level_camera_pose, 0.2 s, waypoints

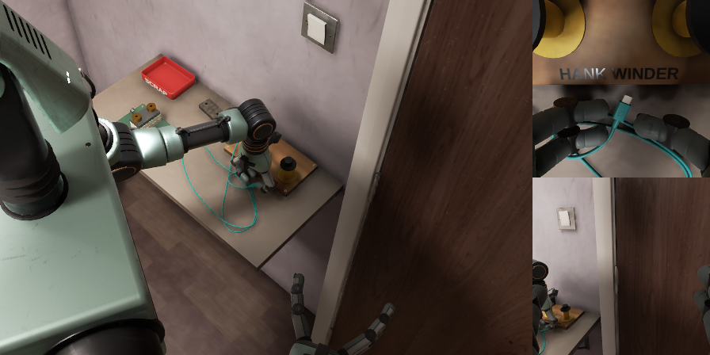R 141 860 390, 38 -7 92, 92 -4 -38, 126, tips 0 -75 146, 12 74 147, -12 74 147. L -1 1180 840, 0 100 0, 70 1 -72, 19, tips 0 18 129, 12 -17 131, -12 -17 130. Base. Camera 1195, 2 81 59, 100 -2 0
R535715348538493592592496462126t500500500i500500500m500500500 L500795460500600500570501428019t500500500i500500500m500500500 B500500500

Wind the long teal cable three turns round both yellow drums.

L500799460500600501570501428019i500501500
